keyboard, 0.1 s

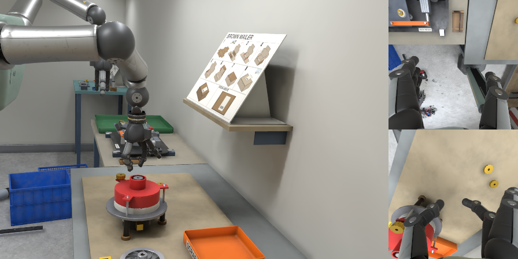R -165 432 1228, 2 100 0, 52 -1 85, 35, tips 0 -28 145, 23 99 132, 0 25 146, -23 101 131. L -376 250 1628, 0 100 0, 24 0 -97, 126, tips 0 76 145, 23 -74 147, 0 -74 147, -23 -74 147. Base. Camera 572, 2 23 97, 100 -8 0

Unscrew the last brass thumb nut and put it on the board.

R> a4 r10 s23 e6 middle 0 1 1 ring 0 1 -1
